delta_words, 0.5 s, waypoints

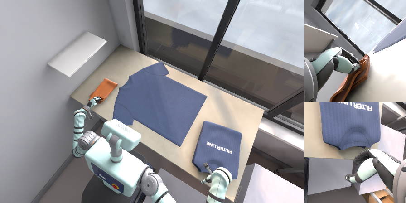R 280 1020 -8, -54 80 -26, 79 59 18, 43, tips 13 12 104, 18 67 105, 3 67 105. L -479 1117 597, 39 67 63, -35 74 -57, 0, tips 14 -40 102, 18 -46 105, 4 -41 103. Base. Camera 1151, -3 89 46, 100 3 0

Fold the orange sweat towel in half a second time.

R right 0 close 1t500500500m500500500 L right 3 up 6 away 5 tipaway 0 open 27t498524502i499491500m499486502 B500500500
